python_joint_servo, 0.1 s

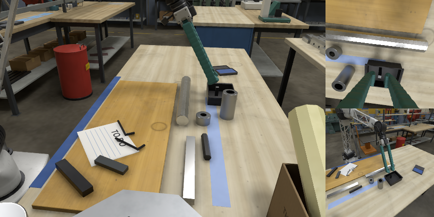R joints -26 18 89 -17 48 35, 942 341 983, 48 0 -88, 0 100 0, 32. Torso joints 166. Camera 848 -707 1379, -10 87 -48, 99 12 1
arm.servo_j([-0.462, 0.311, 1.554, -0.292, 0.844, 0.605])
arm.gripper.move(0.032)
torso.move(0.166)

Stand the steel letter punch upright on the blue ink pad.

arm.servo_j([-0.455, 0.327, 1.578, -0.302, 0.794, 0.609])
